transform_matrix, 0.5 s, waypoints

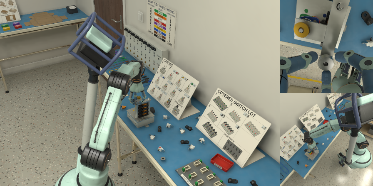R 201 510 190, -1 0 -100, 14 -99 0, 35, tips 0 -26 146, 22 13 146, -22 13 146. Base. Camera 88 -1042 1284, 7 83 -55, 100 -9 -1
matrix: 0.990 0.137 -0.010 0.201 0.137 -0.991 0.003 0.510 -0.009 -0.004 -1.000 0.190; gripper: 0.035; thumb: 0.000 -0.026 0.146; index: 0.022 0.013 0.146; middle: -0.022 0.013 0.146
base: 0.000 0.000 0.000

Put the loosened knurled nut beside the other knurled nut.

matrix: 0.991 0.134 -0.010 0.201 0.134 -0.991 0.003 0.510 -0.009 -0.004 -1.000 0.190; gripper: 0.008; thumb: 0.000 -0.013 0.143; index: 0.008 0.004 0.141; middle: -0.008 0.004 0.142
